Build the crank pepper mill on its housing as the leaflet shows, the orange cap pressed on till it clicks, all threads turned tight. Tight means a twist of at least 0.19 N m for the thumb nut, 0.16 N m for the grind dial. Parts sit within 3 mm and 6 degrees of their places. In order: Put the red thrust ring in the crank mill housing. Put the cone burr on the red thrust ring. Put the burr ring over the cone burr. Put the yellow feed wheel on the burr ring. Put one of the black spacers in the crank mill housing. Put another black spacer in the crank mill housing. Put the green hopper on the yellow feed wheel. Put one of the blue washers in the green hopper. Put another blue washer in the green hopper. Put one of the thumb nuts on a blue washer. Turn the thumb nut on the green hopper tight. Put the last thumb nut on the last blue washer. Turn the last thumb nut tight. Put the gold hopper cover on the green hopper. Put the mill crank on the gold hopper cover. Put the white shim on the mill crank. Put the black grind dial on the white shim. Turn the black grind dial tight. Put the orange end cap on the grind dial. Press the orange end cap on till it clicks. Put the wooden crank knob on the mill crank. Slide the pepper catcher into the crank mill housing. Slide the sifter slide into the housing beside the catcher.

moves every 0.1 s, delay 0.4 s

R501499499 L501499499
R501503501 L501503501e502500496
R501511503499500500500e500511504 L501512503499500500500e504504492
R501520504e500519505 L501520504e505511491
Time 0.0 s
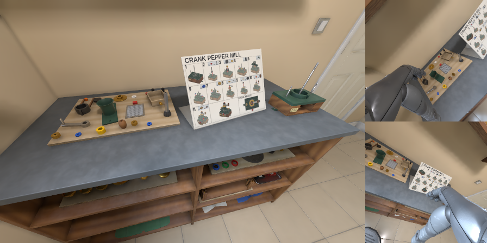C539 R524495275500600500502500600096t515488623i521606624m504606625r487607622l472604602e590489248 L427487309500600500499500400096t515512623i521394624m504394625r487393622l472396602e396496242 E501528

R501525506e500525508 L501522502e505517492
R501523509499500500500e500524510 L501516498e505515492
R501514506e500515508 L501505494501500500500e505507491
Re500505503 L501497494e503500492
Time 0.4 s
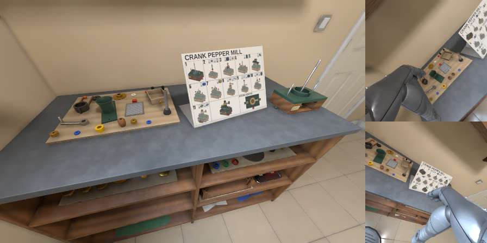C540 R524495274500600499502501600096t515488623i521606624m504606625r487607622l472604602e590488247 L427488308500600499499499400096t515512623i521394624m504394625r487393622l472396602e397494239 E501528

L501496495
hold
L501500500
hold
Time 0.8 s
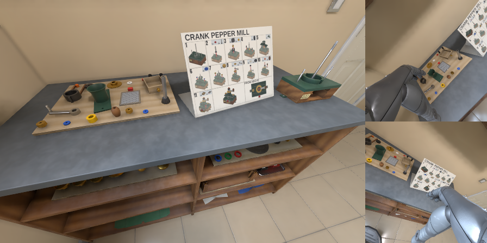C543 R524494271500600498502502600096t515488623i521606624m504606625r487607622l472604602e590487244 L427484302500600499499499400096t515512623i521394624m504394625r487393622l472396602e399490229 E501528

E500495
E499479
E497460
E497451
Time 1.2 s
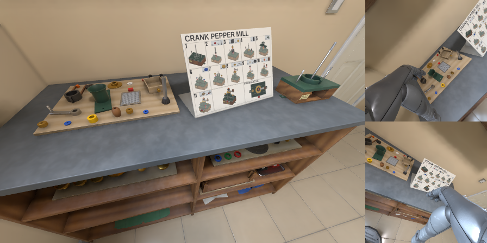C543 R524494271500600498501502600096t515488623i521606624m504606625r487607622l472604602e590487245 L427484302500600500499500400096t515512623i521394624m504394625r487393622l472396602e399490229 E501528

E497462
hold
hold
hold
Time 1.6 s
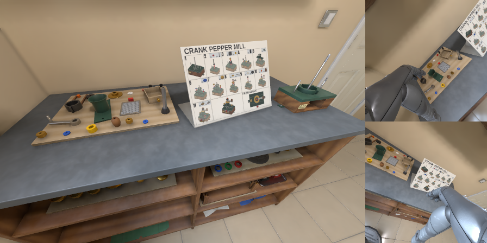C536 R524497271500600498501502600096t515488623i521606624m504606625r487607622l472604602e590490245 L426487300500600500499500400096t515512623i521394624m504394625r487393622l472396602e399493228 E500521

hold
hold
hold
hold
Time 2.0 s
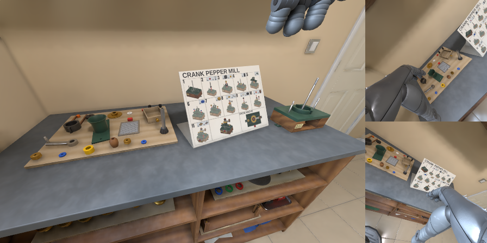C531 R523499271500600498500502600096t515488623i521606624m504606625r487607622l472604602e590492245 L426489300500600500500500400096t515512623i521394624m504394625r487393622l472396602e399494227 E500517

Li499500500m500507500r500502500
Li497500500m500533494r500520501l501508504
Li495500500m501556473r501552487l503537506
Li495500500m502552457r502563458l507561486
Lm502529460r502543447l506555457
Lr502515460l504527453
Lm500502491r501502486l501504471
Lm500500494r500500498l500499491
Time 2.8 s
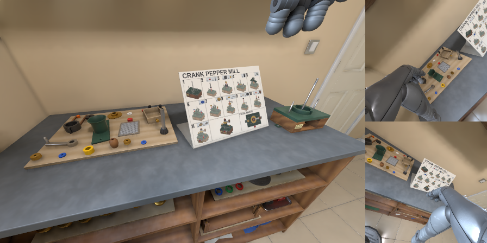C531 R523499271500600498500502600096t515488623i521606624m504606625r487607622l472604602e590492245 L426489300500600500500500400080t515512623i517395624m504440610r488431617l473419609e399494227 E500517

Lm500500496r500500497l501500497
hold
Lt500499500i500504501l500500499
L501506506501500499500t500494502i500512502
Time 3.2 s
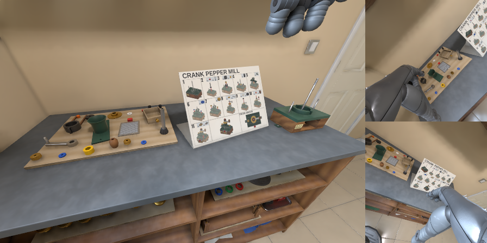C531 R523499271500600498500502600096t515488623i521606624m504606625r487607622l472604602e590492245 L426489300500600500500500400072t515512623i515395624m506457578r490460569l478461563e399494227 E500517

L501516515501500498500t500489501i500517497
L501529527500499497500t500486501i500514495
L501537536500499495500t500488498i500511488
L501542541500498494500t500491493i501511485
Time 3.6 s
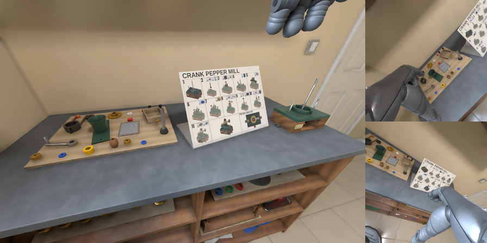C531 R523499271500600498500502600096t515488623i521606624m504606625r487607622l472604602e590492245 L426489300500600500500500400071t515512623i515395624m506457574r490460567l479461560e399494227 E500517

L501543542500498494500t500490487i501511489
L502543542501499495500t500489484i501510494
R501499499 L502543542501499495500t500489488i500502499
L502542541501499495500t501489494i501504500
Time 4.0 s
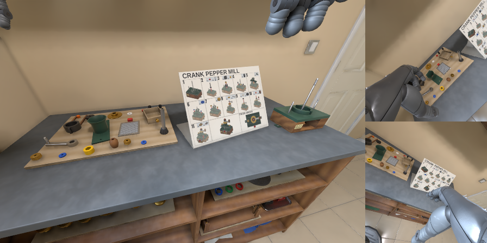C531 R523499271500600498500502600096t515488623i521606624m504606625r487607622l472604602e590492245 L426501311505600500501500400044t515496624i515417617m506457574r490460567l479461560e394500232 E500517

L501543541501498494500t500497500i501505499m500500499r500500499l500500499
L501543541501498494500t500502500i500501500m501500500l500499500
L501543541501498494500t501498499i500501500m501500500
L502543541501499495500m500500501l500500501
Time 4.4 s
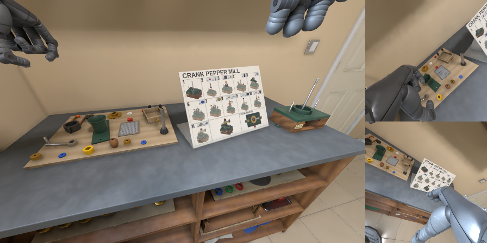C531 R523499271500600498500502600096t515488623i521606624m504606625r487607622l472604602e590492245 L427518328512599500503500400026t516483607i516427608m506457574r490460567l479461560e392505241 E500517

L502543541501499495500m499500500
L502542541501499495500t500496499i501506498m499500499l500500499
L502542541501498494500t500501500i500499500m500500499l501500500
L502543542501498494500t500499500i500499500m501500500
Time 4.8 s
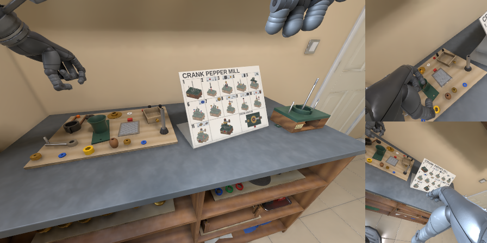C531 R523499271500600498500502600096t515488623i521606624m504606625r487607622l472604602e590492245 L428536345520598501505500400022t517480607i517429608m507457574r490460566l479460559e392511251 E500517

L502543541501498494500m500500501
L501542541501499495500
L501541540502499495500
L501535534502499496500
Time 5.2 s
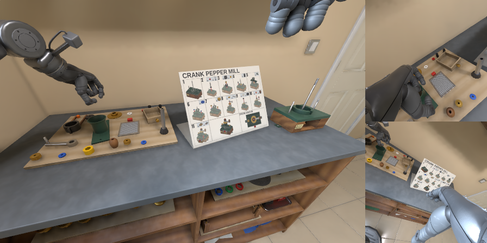C531 R523499271500600498500502600096t515488623i521606624m504606625r487607622l472604602e590492244 L428551360527596501506500400017t517476606i517433607m506457574r490460566l479461559e394517260 E500517

L501528527501498496500
L502515516e511520515
L502506506
hold
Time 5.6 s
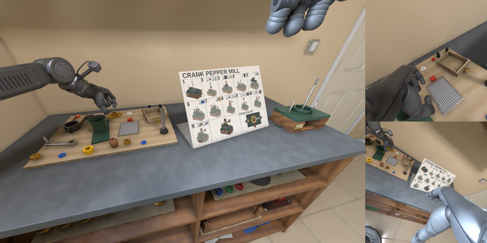C532 R523499270500600498500502600096t515488623i521606624m504606625r487607622l472604602e590492244 L429568376534594502508500400018t517476606i517430607m506457574r490460566l479461560e400528274 E500517

hold
L500498499
hold
hold
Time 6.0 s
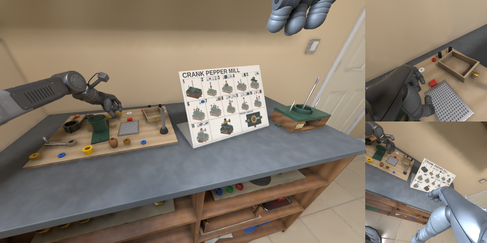C532 R523498270500600498500502600096t515488623i521606624m504606625r487607622l472604602e590492244 L429577384537593503509500400018t517476606i517430607m506457574r490460566l479461560e404536280 E500517

hold
hold
L501497497
L502497497
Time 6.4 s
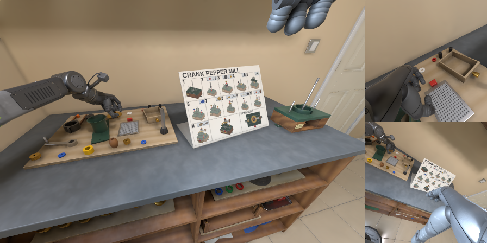C532 R523498270500600498500502600096t515488623i521606624m504606625r487607622l472604602e589492244 L429577384537593504509500400018t517476606i517430607m506457574r490460566l479461560e404536280 E500517

hold
hold
hold
B504501498
